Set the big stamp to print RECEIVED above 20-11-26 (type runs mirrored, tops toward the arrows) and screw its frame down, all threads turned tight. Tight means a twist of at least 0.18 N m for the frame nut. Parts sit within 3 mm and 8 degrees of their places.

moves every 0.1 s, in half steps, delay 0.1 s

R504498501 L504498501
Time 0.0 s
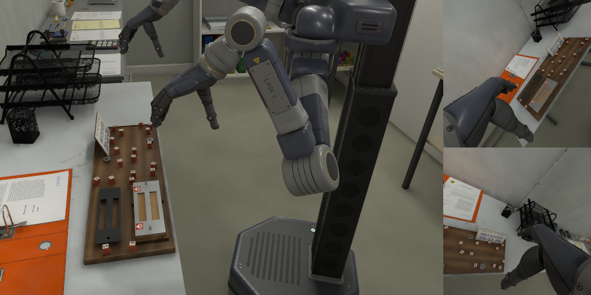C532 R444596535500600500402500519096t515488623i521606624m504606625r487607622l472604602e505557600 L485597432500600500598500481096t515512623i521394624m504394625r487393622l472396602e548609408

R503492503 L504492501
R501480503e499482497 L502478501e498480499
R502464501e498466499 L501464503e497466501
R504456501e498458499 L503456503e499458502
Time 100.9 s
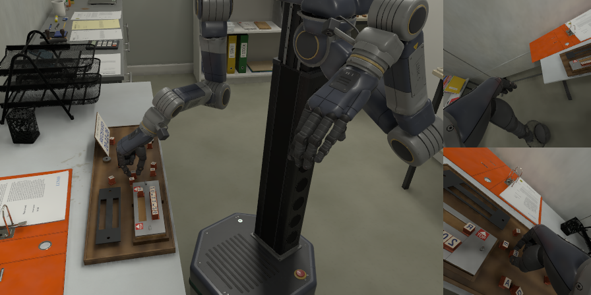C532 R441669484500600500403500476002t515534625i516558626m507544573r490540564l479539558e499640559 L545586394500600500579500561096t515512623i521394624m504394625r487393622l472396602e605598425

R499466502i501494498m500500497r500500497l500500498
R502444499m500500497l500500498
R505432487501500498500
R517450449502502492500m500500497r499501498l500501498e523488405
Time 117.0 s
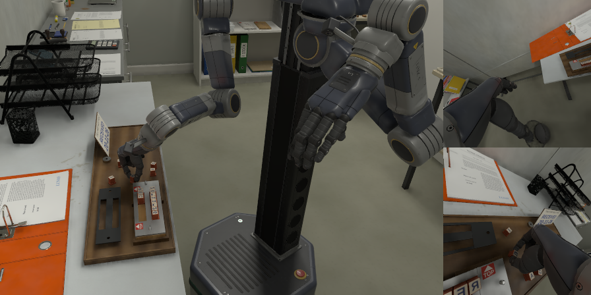C532 R441669479500600500416500554005t515532625i516560626m507544566r490541559l478541554e506634530 L545586394500600500579500561096t515512623i521394624m504394625r487393622l472396602e605598425

Rt500496500i499506500m500499503r500500502l500499502
Ri500504500m500498504r500499505l500499504
Rt500499500m500498504
Ri500500499m500499503r500499504l501499503
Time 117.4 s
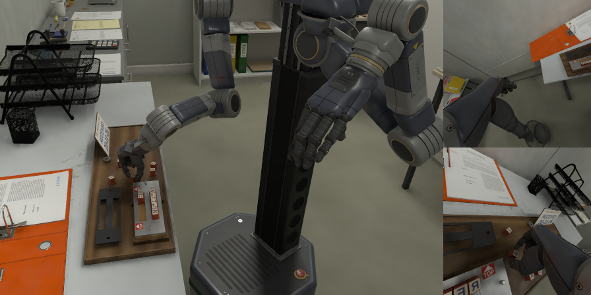C532 R441669479500600500416500554011t515528624i515566626m507542569r490541563l478540557e506634530 L545586394500600500579500561096t515512623i521394624m504394625r487393622l472396602e605598425

R501496502r500500502
R501482502m500500502r500500502
R499468502500498500500m499501502l500500501
R499456502500484500500
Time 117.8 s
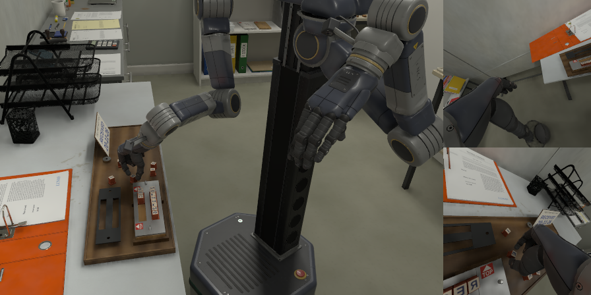C532 R442667479500600500416500554010t515528624i515565625m507542572r490540566l479539559e506634530 L545586394500600500579500561096t515512623i521394624m504394625r487393622l472396602e605598425

R499452502500468500500
R501468502500448500500m500501501
R501486502500432500500m500501501
R499496504498426499500
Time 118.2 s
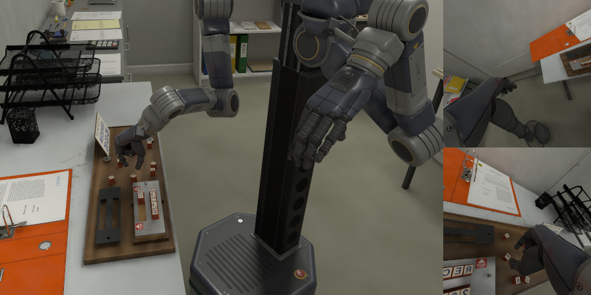C532 R442659479500600500403500526011t515528624i515566625m506543573r490540566l478539559e505635534 L545586394500600500579500561096t515512623i521394624m504394625r487393622l472396602e605598425

R499498502498426499500
R501500502500426500500
R501500502500426500500m500500501
R499502502498426499500
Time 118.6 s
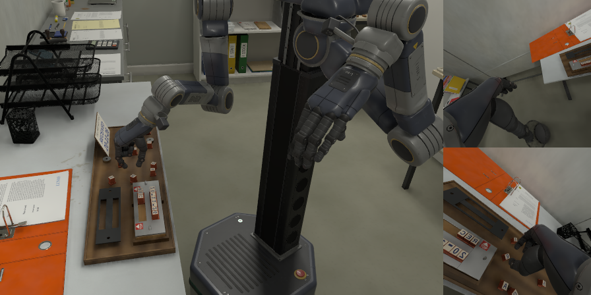C532 R442659479500600501405501469011t515528624i515566625m506543574r490540566l478539559e501639549 L545586394500600500579500561096t515512623i521394624m504394625r487393622l472396602e605598425

R499504502498426499500
R499510504498430501500
R499518504498440501500
R499526504500460500500
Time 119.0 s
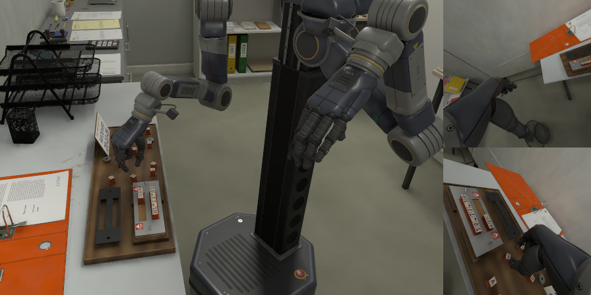C532 R441660479500600500434500425011t515528624i515566625m506543574r490540566l478539559e499640557 L545586394500600500579500561096t515512623i521394624m504394625r487393622l472396602e605598425

R501528502500478500500
R501518502
hold
hold
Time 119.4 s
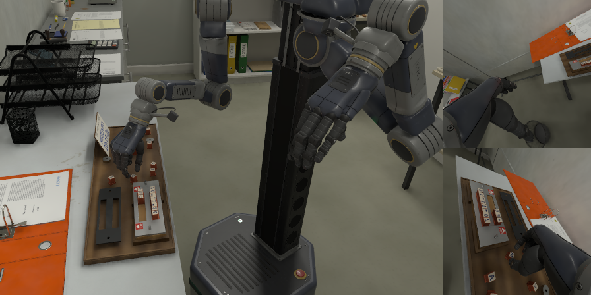C532 R441665479500600500446500416011t515528624i515566625m506543574r490540566l478539559e499640559 L545586394500600500579500561096t515512623i521394624m504394625r487393622l472396602e605598425

hold
R501516502500498500500
R501528502500496500500t500504500i500497500
R501520502t500505500i500496500
hold
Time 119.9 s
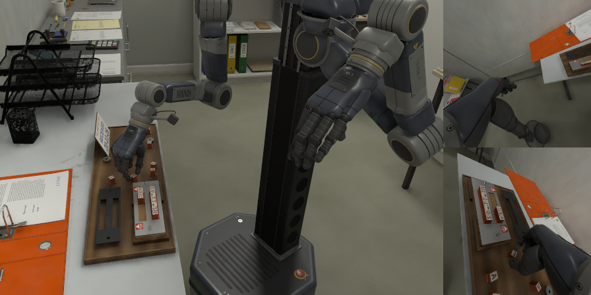C532 R442668479500600500447500415010t515529624i515565625m506543574r490540566l478539559e499640561 L545586394500600500579500561096t515512623i521394624m504394625r487393622l472396602e605598425

Rt500505500i500496500
Rt500504500i500496500
Rt500504500i500496500
Rt500501499i500499499
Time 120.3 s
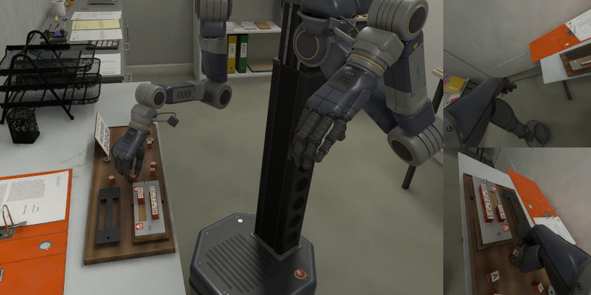C532 R442669479500600500448500415003t515534625i515561625m506543574r490540566l478539559e499640561 L545586394500600500579500561096t515512623i521394624m504394625r487393622l472396602e605598425

R499500502t501506498i501495498m500500498r500500498l501500499
R499496502m500500497r500500497l501500497
R499482502
R500464500m500500497r500500497
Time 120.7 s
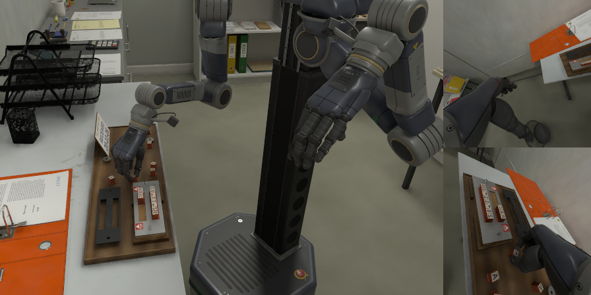C532 R442669479500600500448500415002t515535624i516560625m506543573r490540565l479539558e499640561 L545586394500600500579500561096t515512623i521394624m504394625r487393622l472396602e605598425

R503442495501504498500m500500497r500500497l500500498
R507430481503514497500m500500497l500501498e507496432
R519452443508538494500e516490401
R531482405511562490500m500500497r500501498l500501498e526476377
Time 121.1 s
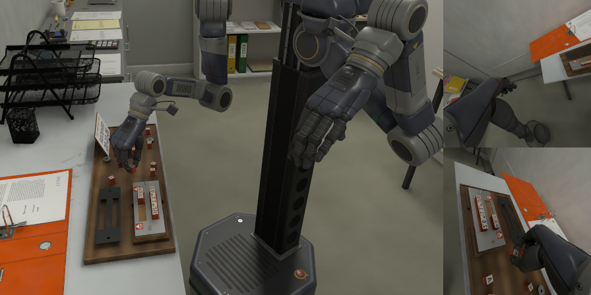C532 R442658477501600500443501418002t515535624i516560625m506544570r490540561l479539555e500639552 L545586394500600500579500561096t515512623i521394624m504394625r487393622l472396602e605598425

R536496387511574488500
R537500388509576488500
R530508409507564489500
R522516433504548493500
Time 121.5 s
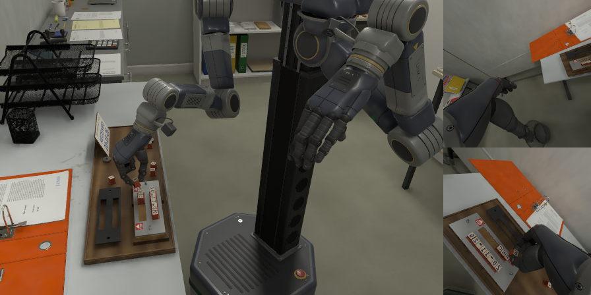C532 R449656457511599505414512450002t515535624i516560625m506544567r490541560l478540554e506631525 L545586394500600500579500561096t515512623i521394624m504394625r487393622l472396602e605598425

R512526470501528496500
R503530497
R500520508
hold
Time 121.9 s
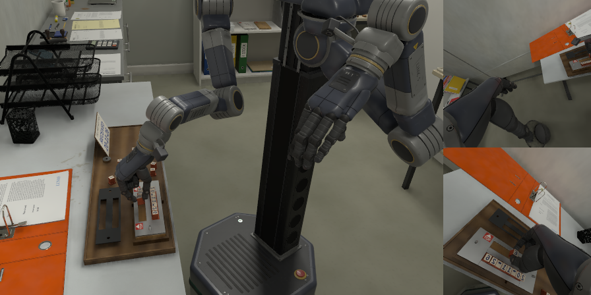C532 R453661445517598504404517479002t515535624i516560625m506544567r490541559l478540553e507626516 L545586394500600500579500561096t515512623i521394624m504394625r487393622l472396602e605598425

R501500502
hold
hold
R501502502500502500500
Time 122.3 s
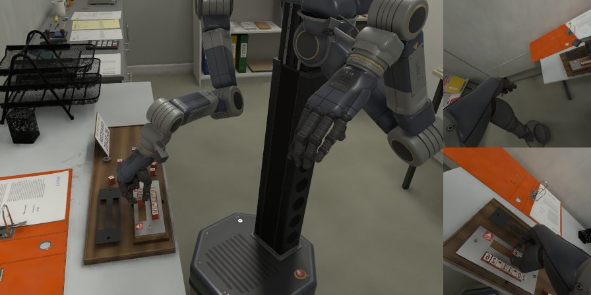C532 R453662446517599504404517479002t515535624i516560625m506544567r490541559l478540553e507627517 L545586394500600500579500561096t515512623i521394624m504394625r487393622l472396602e605598425

R501504502501504502500
R499504502
R498502501
R499502502499500502500
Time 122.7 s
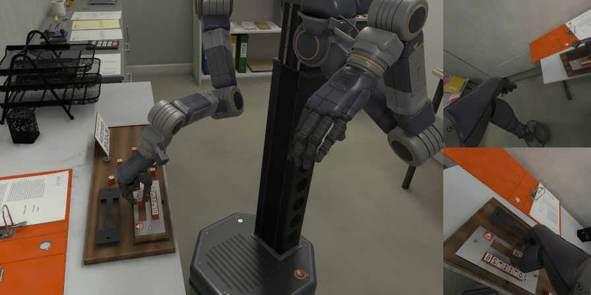C532 R453663446516599504403516480002t515535624i516560625m506544567r490541559l478540553e507626517 L545586394500600500579500561096t515512623i521394624m504394625r487393622l472396602e605598425

R501502502499500504500
R504504507497500512500
R506502510495500517500
R504502507496500514500
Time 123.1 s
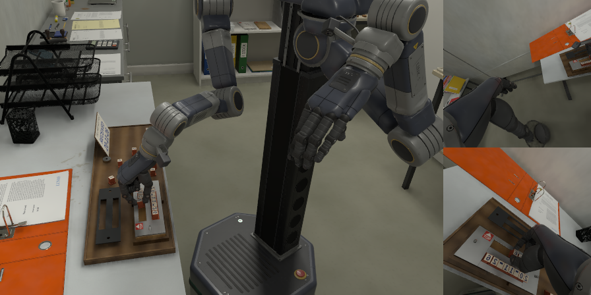C532 R453664446512599504403512480002t515535624i516560625m506544567r490541559l478540553e507628519 L545586394500600500579500561096t515512623i521394624m504394625r487393622l472396602e605598425

hold
R499498502
R499498502
Rt500504499i500497499
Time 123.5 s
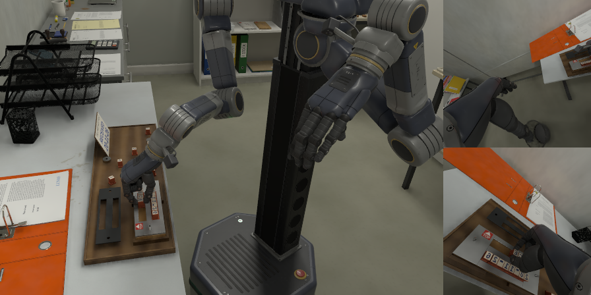C532 R453664446506600502402506480002t515535624i516560625m506544567r490541559l478540553e508629521 L545586394500600500579500561096t515512623i521394624m504394625r487393622l472396602e605598425

Rt500501500i500499500
Rt500499500i500501500
Rt500498500i500502500
hold
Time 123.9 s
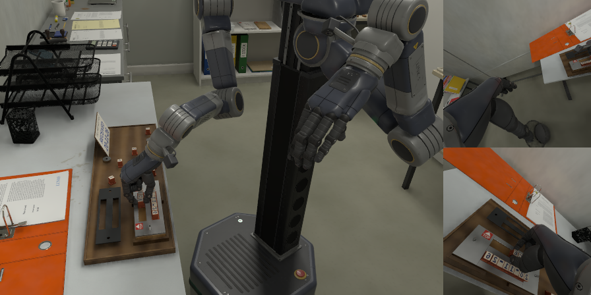C532 R453664446506600502402506480003t515534624i516561625m506544567r490541559l478540553e508629521 L545586394500600500579500561096t515512623i521394624m504394625r487393622l472396602e605598425

hold
R499496502t500498500i500499500m500500501r500500501l500500501
R499480504i499500500m500499503r500500502l500499502
R494466509500496500500t500496500i499503500m500500505r500500503l500499504
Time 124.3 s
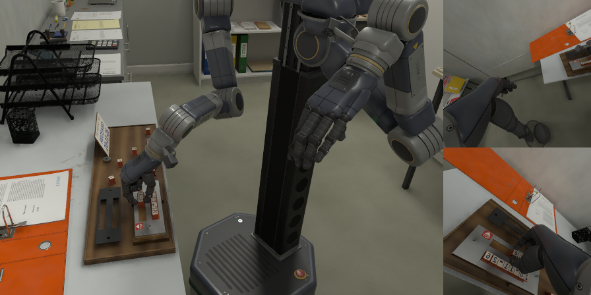C532 R453664446506600502402506480005t515533624i516562625m506544567r490541559l478540554e508629521 L545586394500600500579500561096t515512623i521394624m504394625r487393622l472396602e605598425

R467474539499482502500m500500505r500500503l501499504
R438488571497464503500m500501504r500501503l501500504
R422496591497454503500m500500502r500500502l500500502
R417498598497452505500m500500502r500500502l500500501
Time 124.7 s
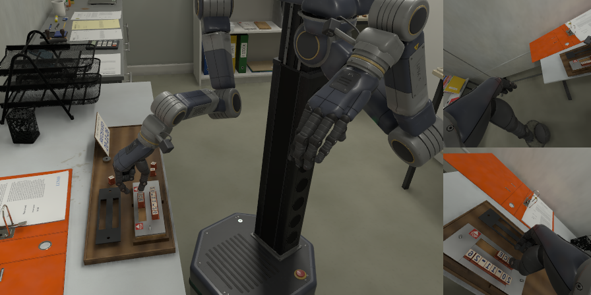C532 R446659454504600502406505467010t515529624i515565625m507543572r490541563l479539558e505633527 L545586394500600500579500561096t515512623i521394624m504394625r487393622l472396602e605598425

R420506593497454505500l500500501e478522560
R431514581497460503500r500499501e485514544
R458526551498474501500r500499501e491508533
R484534523498488501500e498504524
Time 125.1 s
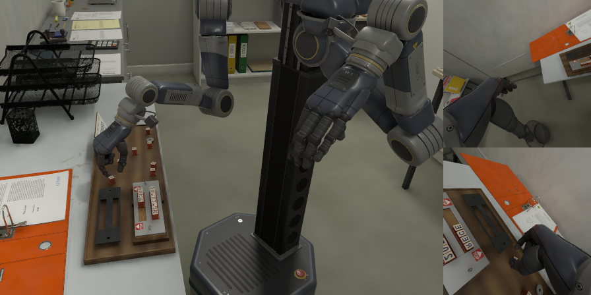C532 R429660474501600501422501437010t515529624i515565625m507543574r490541565l478539560e500638541 L545586394500600500579500561096t515512623i521394624m504394625r487393622l472396602e605598425

R498524508e500502515
R501508502500500500500
hold
hold
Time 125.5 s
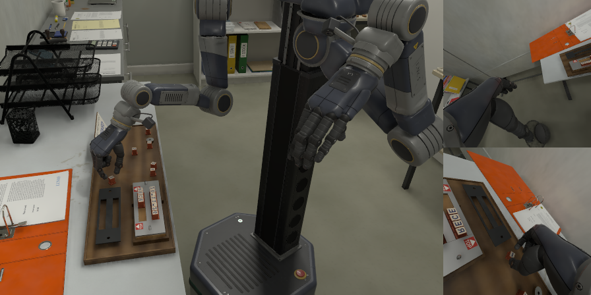C532 R426665476500600500426500433010t515529624i515565625m507543574r490540566l479539560e499638544 L545586394500600500579500561096t515512623i521394624m504394625r487393622l472396602e605598425

R501514502
R501526502t500504500i500497500
R501520504t500505500i500496500
R499506502
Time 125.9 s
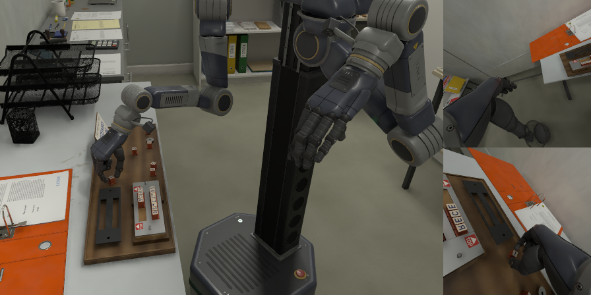C532 R427669476500600500426500433008t515530624i515564625m507543574r490540566l479539560e499639545 L545586394500600500579500561096t515512623i521394624m504394625r487393622l472396602e605598425

Rt500504500i500496500
Rt500504500i500496500
Rt500504500i500496500
Rt500502499i500498499
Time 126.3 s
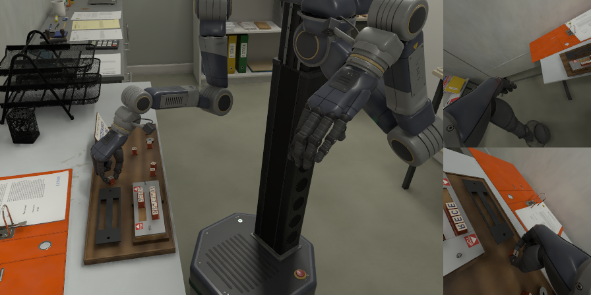C532 R426669476500600500426500433002t515534625i515560626m507543574r490540566l479539560e499639546 L545586394500600500579500561096t515512623i521394624m504394625r487393622l472396602e605598425

Rt501505498i501495498m500500498r500501498l500500498
R501496502m500500497r500500497
R501484502t501507499i501494499l501500497
R501468502t501506499m500500497r500500497
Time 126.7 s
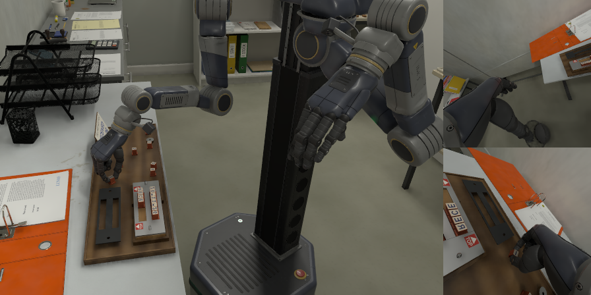C532 R427669476500600500426500433002t515535624i516560625m507543572r490540564l478539558e499639546 L545586394500600500579500561096t515512623i521394624m504394625r487393622l472396602e605598425

R502444501500502500500m500500497r500500497l501501498
R508432492502504499500m500500497l500500498
R531450461503516495500
R554476429506530491500m500500498r500501498l500501498
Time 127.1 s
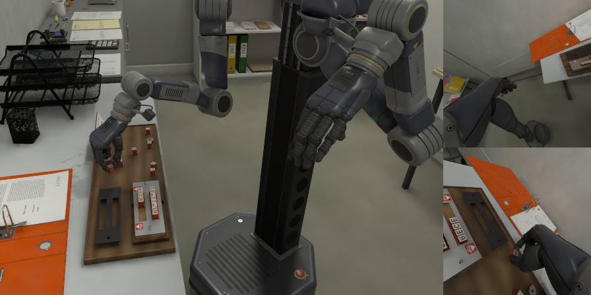C532 R428657474501600501423501436001t515535625i516560626m507543569r490540561l479540555e499638540 L545586394500600500579500561096t515512623i521394624m504394625r487393622l472396602e605598425

R566492412507536489500
R569496410507538489500e528466423
R569500410507538489500
R568502414505536489500
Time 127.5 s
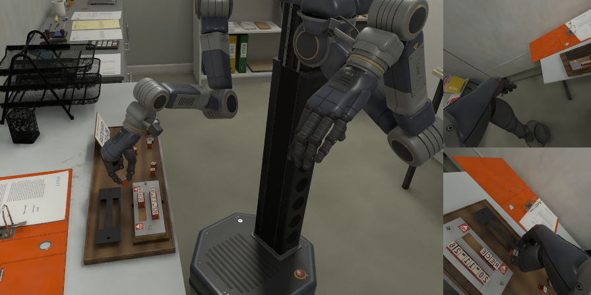C532 R443655455510599504409511459001t515535625i516560626m507544567r490541559l479541554e503632525 L545586394500600500579500561096t515512623i521394624m504394625r487393622l472396602e605598425

R553510433503530490500
R539520454502522494500
R520528480
R504528501499502498500
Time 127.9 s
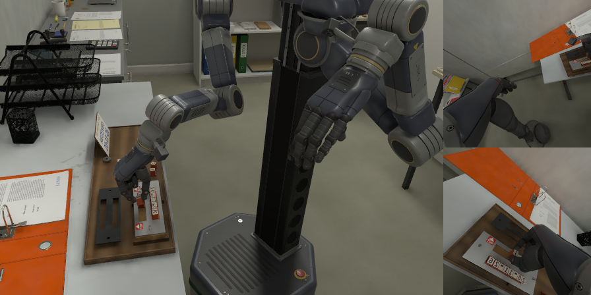C532 R454659441516599505404517478001t515535625i516560626m507544567r490541559l479541554e506624513 L545586394500600500579500561096t515512623i521394624m504394625r487393622l472396602e605598424

R498518508
hold
R501500502
R501500502
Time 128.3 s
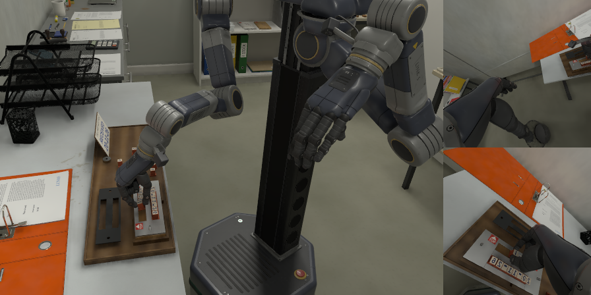C532 R454662442517598504404518478001t515535625i516560626m507544567r490541559l479541554e506625514 L545586394500600500579500561096t515512623i521394624m504394625r487393622l472396602e605598425

R501500502499500502500
R501502504499502504500
R501504504498502506500
R499504502
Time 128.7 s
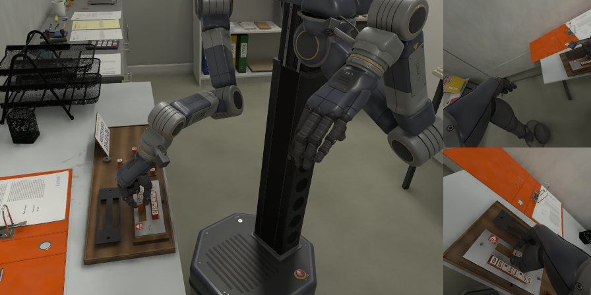C532 R454663442516599504403516479001t515535625i516560626m507544567r490541559l479541554e507625514 L545586394500600500579500561096t515512623i521394624m504394625r487393622l472396602e605598425

hold
R499502502499500502500
R501502502498500506500
R504502507496500514500
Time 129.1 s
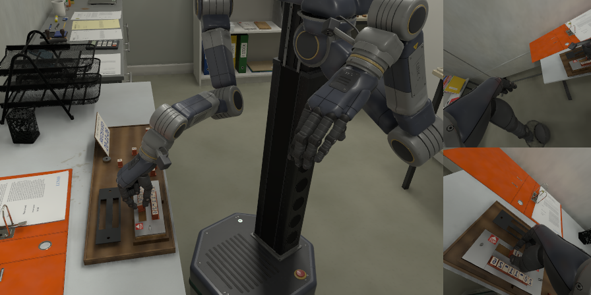C532 R454664442513599503403514479001t515535625i516560626m507544567r490541559l479541554e507626515 L545586394500600500579500561096t515512623i521394624m504394625r487393622l472396602e605598425

R506502510495500517500
R504502507497500512500
R501500504
hold
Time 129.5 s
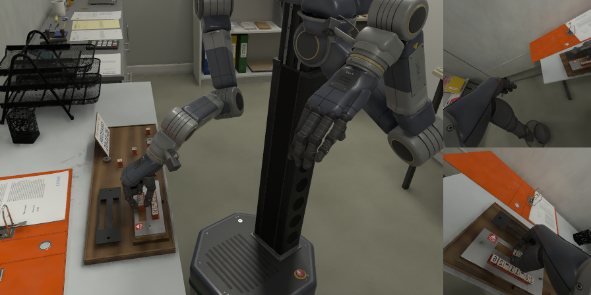C532 R454664443504600501402504479001t515535625i516560626m507544567r490541559l479541554e508628520 L545586394500600500579500561096t515512623i521394624m504394625r487393622l472396602e605598425

hold
Rt500503499i500497499
Rt500501500i500501500
Rt500498500i500502500
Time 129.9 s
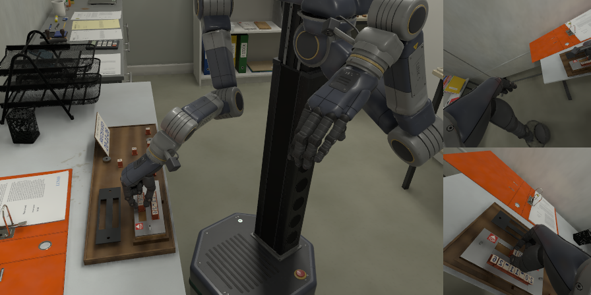C532 R454664443504600501402504479002t515535625i516560626m507544567r490541559l479541554e508628520 L545586394500600500579500561096t515512623i521394624m504394625r487393622l472396602e605598424

Rt500497500i500503500
Rt500496500i499503500
hold
Ri500501500m500500502r500500502l500499502
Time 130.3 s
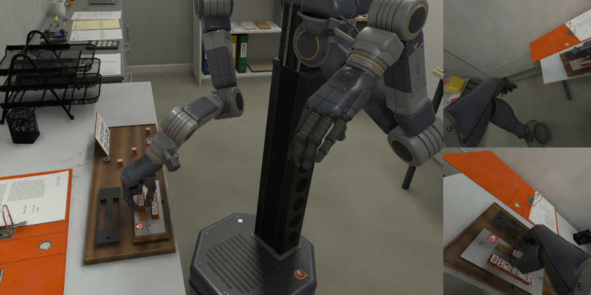C532 R454664443504600501402504479007t515531625i515563626m507544567r490541559l479541554e508628520 L545586394500600500579500561096t515512623i521394624m504394625r487393622l472396602e605598424

Rm500501504r500500504l500498503
R499490502
R499476502m500500502l500500502
R491472518500486500500m499500502r500500502l500500502
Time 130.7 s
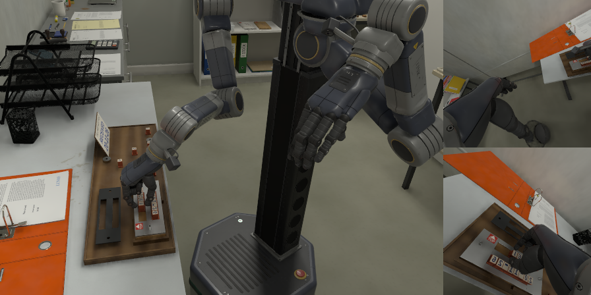C532 R454663443504600501402504479008t515530625i516564626m507544571r490541563l478539557e508628520 L545586394500600500579500561096t515512623i521394624m504394625r487393622l472396602e605598425

R478478546499462502500
R467488572498442501500t500498500i499502500m500500502r500500502l500500502
R461494587498430501500m500500502
R460498591498426501500r500499501l501500501
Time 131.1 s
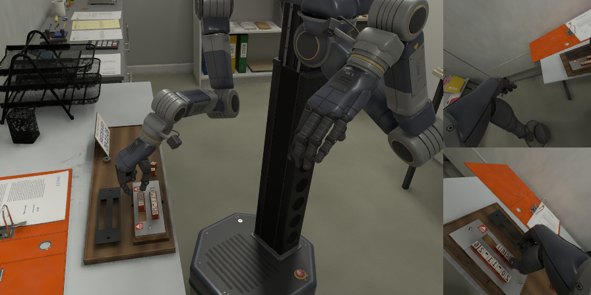C532 R448659454503600502414503449010t515529625i515565626m506544573r490541565l478539559e505634529 L545586394500600500579500561096t515512623i521394624m504394625r487393622l472396602e605598424

R460500591499424502500r500499501
R460500589499422502500m500500501
R460498589498422499500
R460498591498424499500e482496481
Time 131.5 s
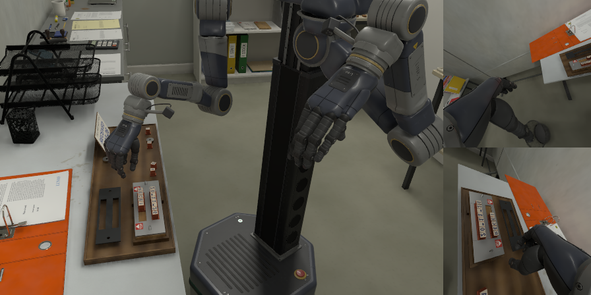C532 R439659474501600502456502410011t515529625i515566626m506544574r491540566l479539559e499639545 L545586394500600500579500561096t515512623i521394624m504394625r487393622l472396602e605598425

R458498590498424499500e471490453
R461504585498426499500e454486445
R465514578498432499500
R475524557498448499500
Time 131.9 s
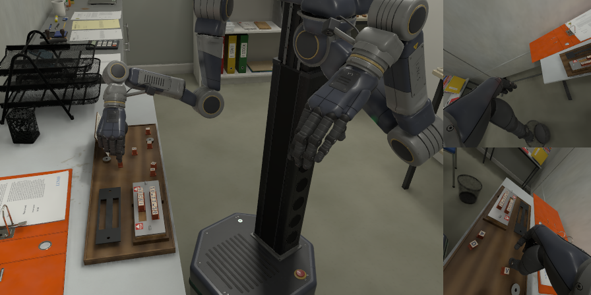C532 R430659493499600500510500401011t515529625i515566626m506544574r491540566l479539559e493637539 L545586394500600500579500561096t515512623i521394624m504394625r487393622l472396602e605598425

R488530530501472498500
R497526510
R501512502
hold
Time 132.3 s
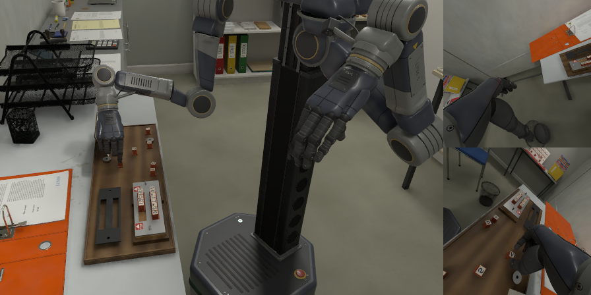C532 R428665498500600500528500404011t515529625i515566626m506544574r491540566l479539559e487636536 L545586394500600500579500561096t515512623i521394624m504394625r487393622l472396602e605598425

hold
R499500502
R499508502
R499522502
R501524502t500506500i501493500
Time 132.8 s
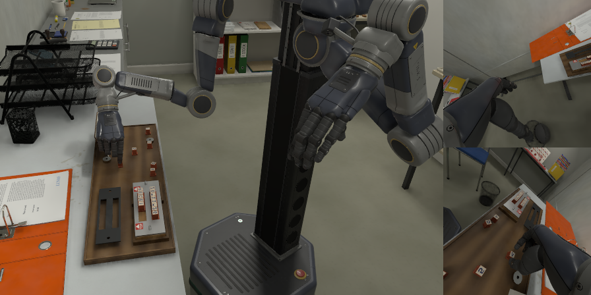C532 R428666498500600500528500404011t515529625i515566626m506544574r491540566l479539559e487636536 L545586394500600500579500561096t515512623i521394624m504394625r487393622l472396602e605598425

R501512502
Rt500506500i501493500
Rt500506500i501493500
Rt501503499i501496499
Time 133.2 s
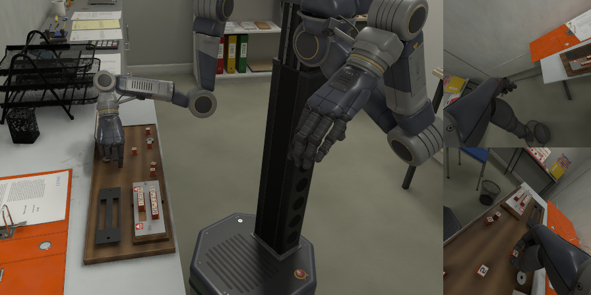C532 R428669498500600500528500404004t515533625i516560626m506544574r491540566l479539559e488636537 L545586394500600500579500561096t515512623i521394624m504394625r487393622l472396602e605598425

Rt501507497i501493497m500500497r499501498l500500498
R501492502t501507497r500500497
R499478502t501510498i501491498m500500497l500500497
R500454500t500509498m500500497r500500497
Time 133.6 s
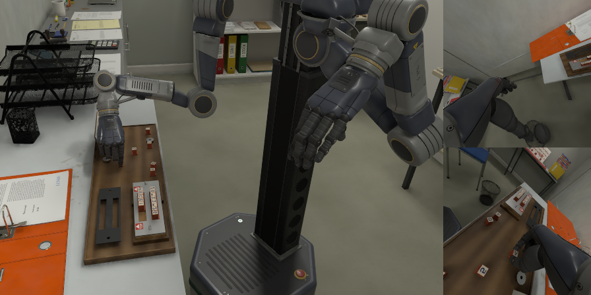C532 R428668498500600500528500404002t515534624i516558626m506544572r490540564l479539558e488636537 L545586394500600500579500561096t515512623i521394624m504394625r487393622l472396602e605598425

R503434497500504500500m500500497r500500497l500500498
R513438472502524501500m500500497l500501498
R531466436506552502500t501508498m500500497r500501498l500501498e542506505
R542488412508568500500
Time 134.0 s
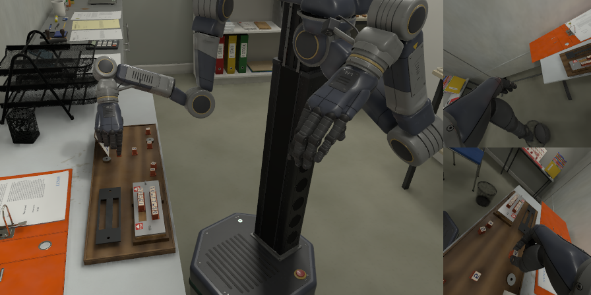C532 R429657495500600501521501402002t514535625i516559627m506544569r490540561l479540555e487635534 L545586394500600500579500561096t515512623i521394624m504394625r487393622l472396602e605598425

R544496404506574500500
R542498403506576500500
R542500403507576498500
R542500401505576497500
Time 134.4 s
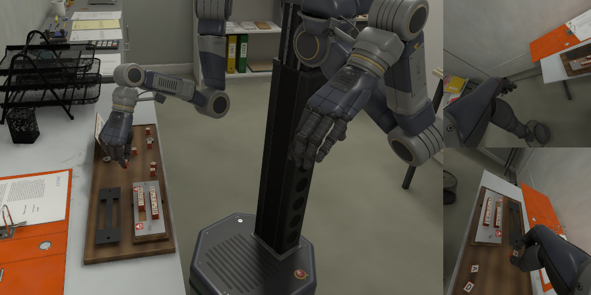C532 R438655475503600507467507406002t514534625i516558627m506544567r490541560l479540554e497637537 L545586394500600500579500561096t515512623i521394624m504394625r487393622l472396602e605598425

R542500401505578497500e534472434
R542500403505578495500
R543498406504576493500
R538504417503568495500
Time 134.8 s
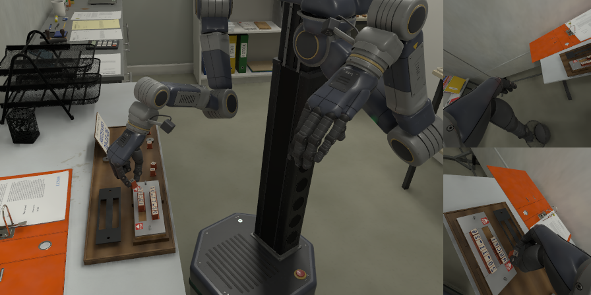C532 R448656453511599508421513440002t514534625i516558627m506544567r490541560l479540554e504631524 L545586394500600500579500561096t515512623i521394624m504394625r487393622l472396602e605598425

R529514435501554496500
R518524463501536498500
R506530491500516500500
R498526506498504499500
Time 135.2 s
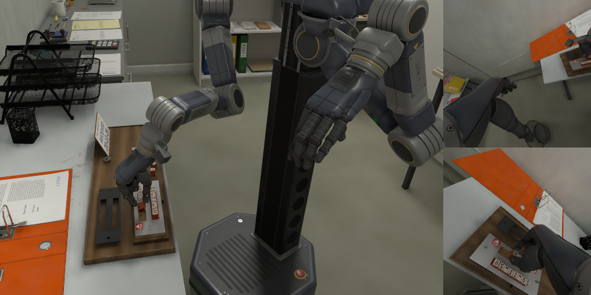C532 R455659438517598505404517477002t514534625i516558627m506544567r490541560l479540554e507622511 L545586394500600500579500561096t515512623i521394624m504394625r487393622l472396602e605598425

hold
hold
hold
hold
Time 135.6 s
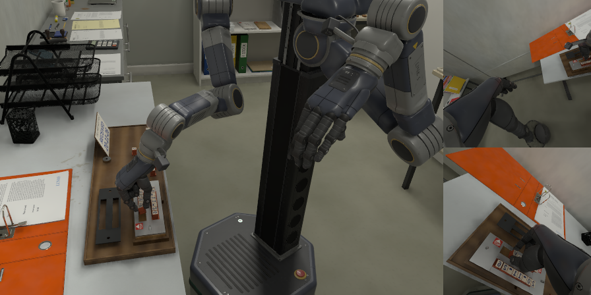C532 R454662438517598504404517479002t514534625i516558627m506544567r490541560l479540554e506623512 L545586394500600500579500561096t515512623i521394624m504394625r487393622l472396602e605598425

R501502502498506506500
R501502502497512512500t502509498i501491497r499501499l500500499
R501502502
R499502502499502504500
